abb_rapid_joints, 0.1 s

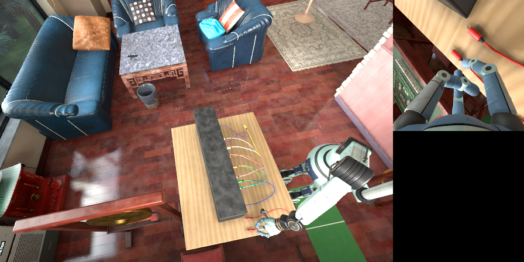R joints -38 42 102 -95 21 -62, 537 338 47, 59 8 -80, -79 -11 -60, 24, tips 0 29 102, 14 8 147, -14 7 147. Torso joints 304. Base. Camera 785 353 1254, 5 -51 -86, -99 6 -9
MoveAbsJ [-38.1,42.2,101.5,-94.8,20.6,-61.8], vmax, fine, tool0;
g_MoveTo 24.0;
Set_thumb [0.0,28.7,101.9];
Set_index [13.5,8.0,146.7];
Set_middle [-13.8,7.2,146.5];
Set_torso [304.4];
Set_base [0.0,0.0,0.0];

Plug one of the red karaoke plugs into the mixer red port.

MoveAbsJ [-38.0,43.1,99.8,-92.0,21.0,-63.9], vmax, fine, tool0;
g_MoveTo 24.1;
Set_thumb [0.0,28.6,102.0];
Set_index [13.8,8.2,146.4];
Set_middle [-14.6,7.5,147.3];
